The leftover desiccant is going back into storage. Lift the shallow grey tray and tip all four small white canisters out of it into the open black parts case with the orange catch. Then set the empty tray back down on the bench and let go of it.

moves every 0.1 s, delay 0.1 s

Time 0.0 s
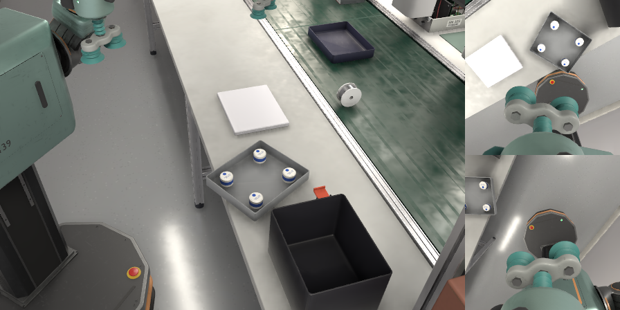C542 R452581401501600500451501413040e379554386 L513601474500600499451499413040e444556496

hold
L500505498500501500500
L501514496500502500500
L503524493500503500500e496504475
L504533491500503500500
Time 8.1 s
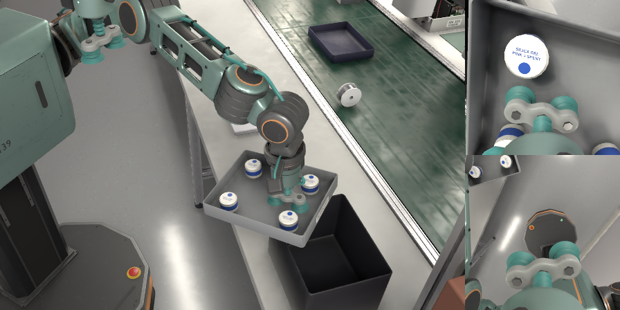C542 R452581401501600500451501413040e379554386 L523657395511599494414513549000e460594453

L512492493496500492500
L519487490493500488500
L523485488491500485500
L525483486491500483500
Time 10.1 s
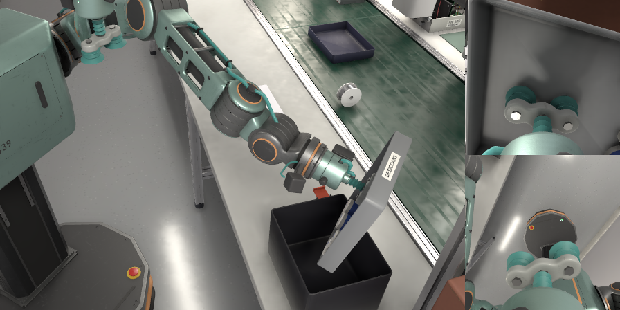C542 R452581401501600500451501413040e379554386 L554632377586517452485599508000e463593457

L484498509491500483500
L482498510491500483500
L481499510490500483500
L481500510490500483500
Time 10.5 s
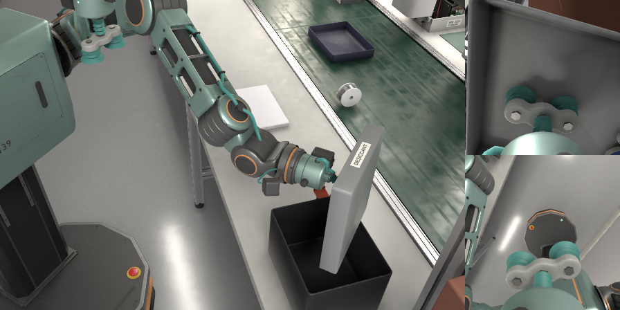C542 R452581401501600500451501413040e379554386 L547631381587489451509599495000e462592457

L481501510491500483500
L482502510491500484500
L483502509492500485500
L484503508492500486500
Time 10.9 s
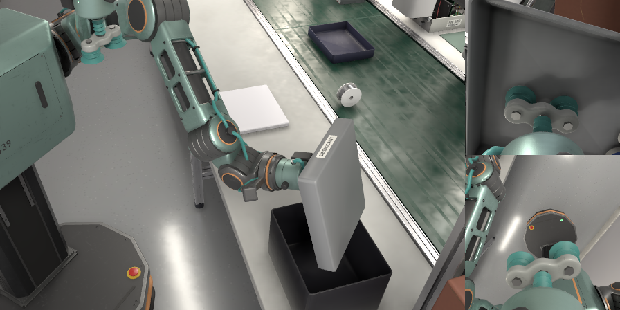C542 R452581401501600500451501413040e379554386 L539632386581464454531593483000e464596456

L486503508493500488500
L491503505495500492500
L497501502498500496500
hold
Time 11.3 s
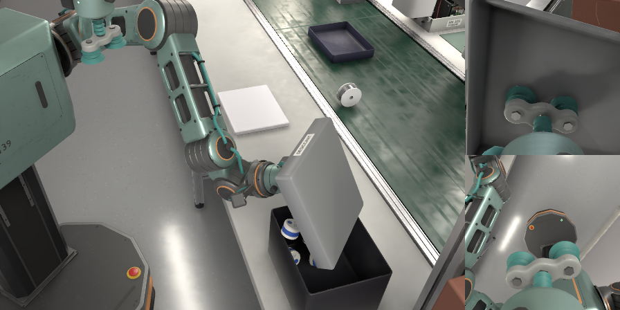C542 R452581401501600500451501413040e379554386 L536633388576452457542588476000e467601457

hold
hold
hold
hold
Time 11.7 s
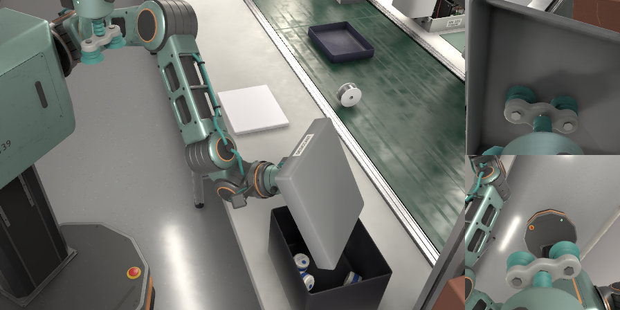C542 R452581401501600500451501413040e379554386 L536633388576452457542588476000e467601457

hold
hold
hold
hold
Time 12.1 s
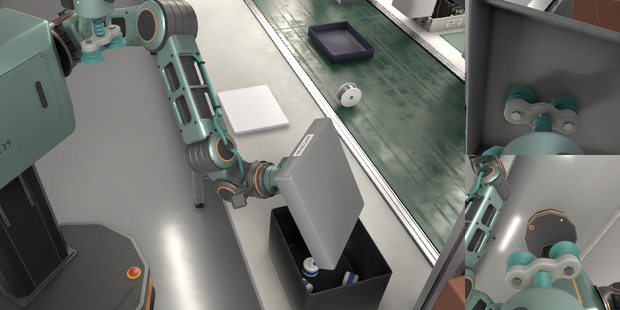C542 R452581401501600500451501413040e379554386 L536633388576452457542588476000e467601457

hold
hold
hold
hold
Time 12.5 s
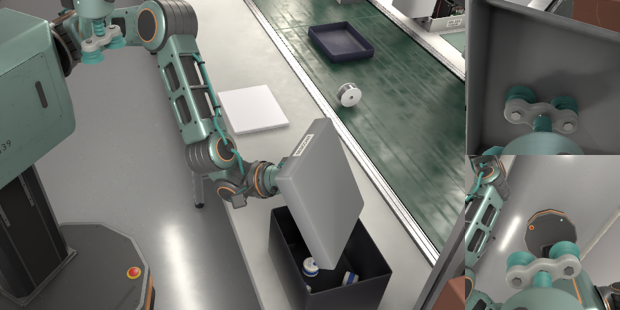C542 R452581401501600500451501413040e379554386 L536633388576452457542588476000e467601457

hold
L505494497502500504500
L511489495505499510500
L515487493508498514500
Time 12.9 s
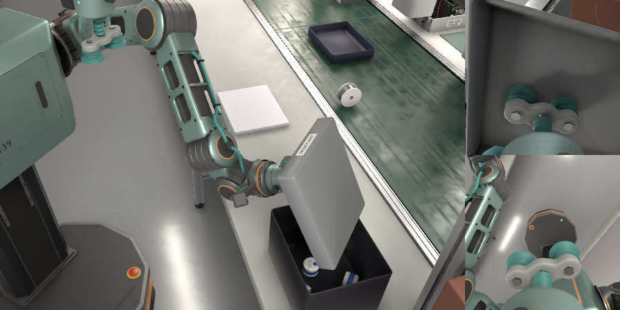C542 R452581401501600500451501413040e379554386 L538631387579458456536591479000e465598457

L515489494509497516500e493479507
L515491495509495517500
L515494498509494518500
L513498500508493518500
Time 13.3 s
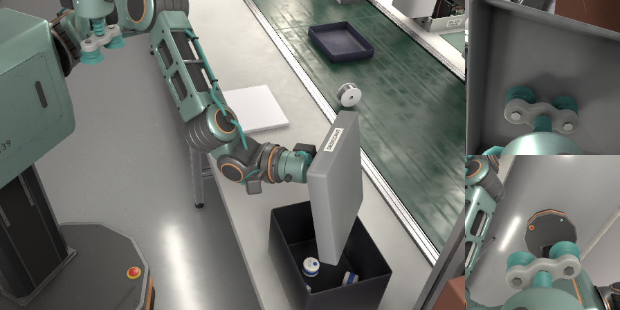C542 R452581401501600500451501413040e379554386 L544628385589484457515599493000e463591459

L510499502507492517500
L507501505506491517500
L505503508506490517500
L503505511505490516500
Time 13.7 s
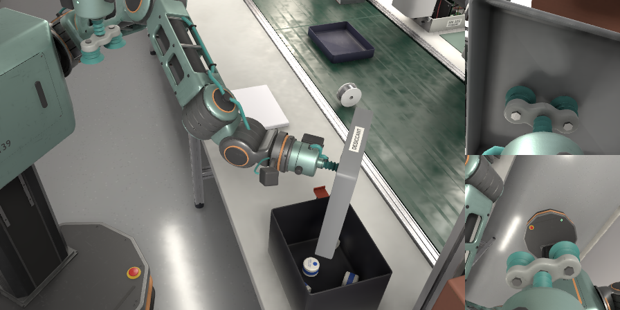C542 R452581401501600500451501413040e379554386 L547628386594510468491600503000e462589460

L500505513505489516500
L496505517504488516500
L493505520503488515500
L491505523502488515500
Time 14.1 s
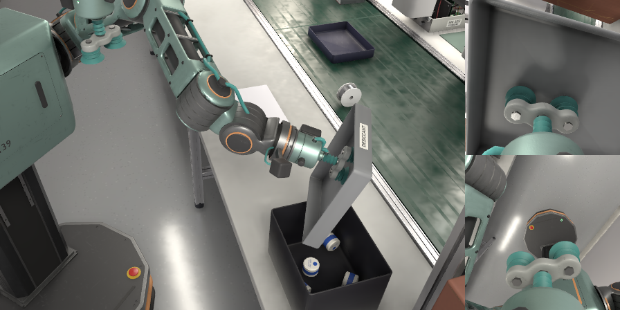C542 R452581401501600500451501413040e379554386 L546631393593532484468595505000e461588460

L490506526502487516500
L488507529501487516500
L487508531500487515500
L486509532500487515500
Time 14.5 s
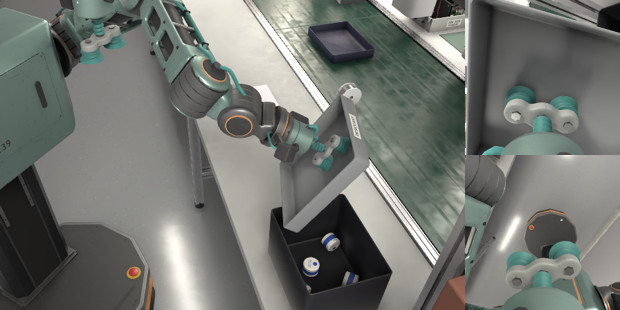C542 R452581401501600500451501413040e379554386 L541634404585553500447585499000e461585462

L486509534499487516500e500491510
L485510535498487516500e497487511
L485512535498487515500e499488513
L485513536497487515500e500488516
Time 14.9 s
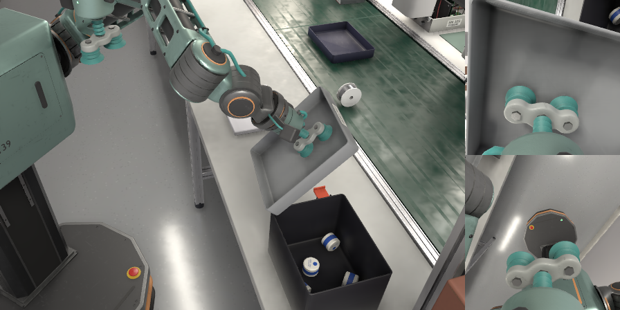C542 R451581401501600500451501413040e379554386 L534638418570570513431571486000e461580467

L486515536496488516500e503489519
L487517537496488516500e504490521
L486520537495488516500e507492524
L487522536494488515500e512497528
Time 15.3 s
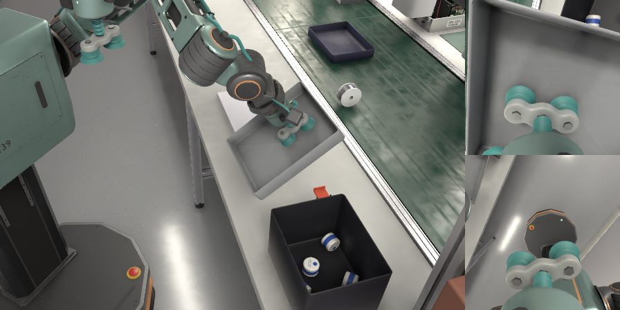C542 R452581401501600500451501413040e379554386 L528645433550584518421554470000e462576476

L487525534494488515500e518504532
L488530533493488515500e521509534
L490534532492488514500
L491538530492488514500
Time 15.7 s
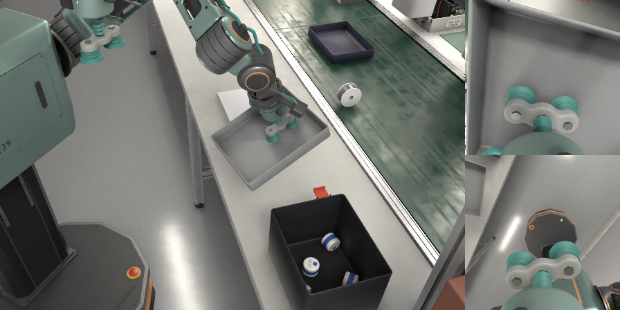C542 R452581401501600500451501413040e379554386 L523657446529594516419533452000e470579491

L492542528492488514500
L493547525491488513500
L494552522491489511500
L495555518492491509500
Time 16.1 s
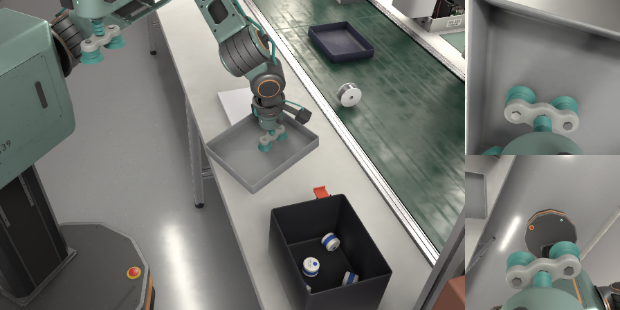C542 R452581401501600500451501413040e379554386 L520676457509599508424512436000e479589504

L496554513493494507500e519536521
L497549508495496505500
L498541505497498503500
L499530502498499501500
